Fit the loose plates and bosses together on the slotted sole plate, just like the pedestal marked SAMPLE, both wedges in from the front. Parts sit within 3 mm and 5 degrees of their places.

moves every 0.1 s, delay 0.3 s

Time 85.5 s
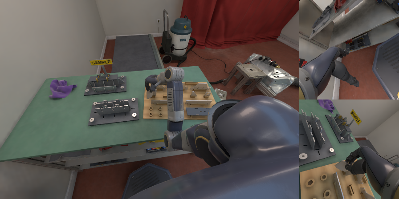C552 R494624368493600507425490566000t515541624i524554625m506555625r490543556l478542551e525626293 L429742215500600500547500412096t515512623i521394624m504394625r487393622l472396602e447617176 E472552

R480500491499483500500
R480500491500483500500
R480501490500483500500
R480500490500483500500
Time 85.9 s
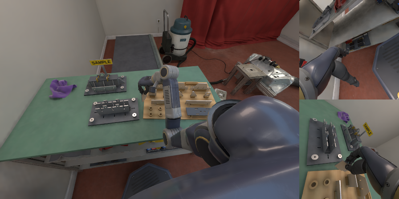C552 R486624364492600505412491546000t515541624i524554625m506555625r490543556l478542551e524625295 L429742215500600500547500412096t515512623i521394624m504394625r487393622l472396602e447617176 E472552

R480501490500483500500
R480501491500483500500
R481503490500482500500
R481506491500482500500
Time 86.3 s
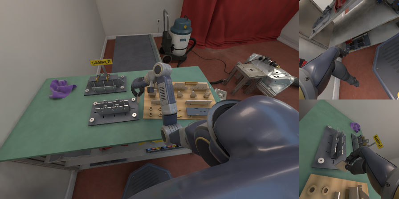C552 R477625360492600502403492521000t515541624i524554625m506555625r490543556l478542551e522623299 L429742215500600500547500412096t515512623i521394624m504394625r487393622l472396602e447617176 E472552

R484512492500486500500
R488518494500493501500
R493517496500498501500
hold
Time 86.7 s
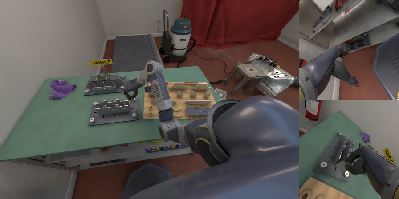C552 R468627356492600500401492493000t515541624i524554625m506555625r490543556l478542551e520620303 L429742215500600500547500412096t515512623i521394624m504394625r487393622l472396602e447617176 E472552

R501500499500500500500
hold
R501499499t503522491i497488495
hold
